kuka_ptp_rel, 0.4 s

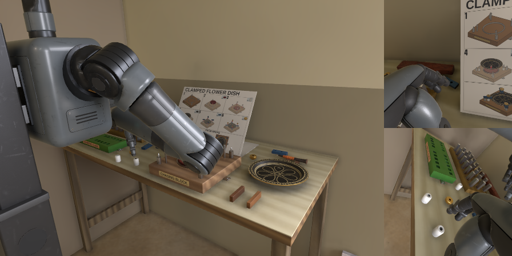R joints 27 36 -71 135 14 -74 39, 345 66 102, 0 0 -100, 62 78 0, 96, tips 16 -13 122, 29 107 123, 6 107 124, -13 40 67. L joints 23 42 -31 111 21 -73 84, 627 180 152, 17 -39 -91, -87 -49 5, 96, tips 17 12 122, 29 -106 123, 6 -107 125, -13 -40 67. Torso joints 687. Base. Camera -283 -698 469, 77 57 -29, 58 -81 -4

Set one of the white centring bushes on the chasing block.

R: PTP_REL {A1 -0.13, A2 0.12, A3 -0.09, A4 0.26, A5 -0.24, A6 -0.06, A7 0.06}
L: PTP_REL {A1 -0.11, A2 0.06, A3 0.01, A4 0.35, A5 -0.13, A6 -0.17, A7 0.12}
SET_base({forward 50.2, left 3.2, turn_left 7.49})
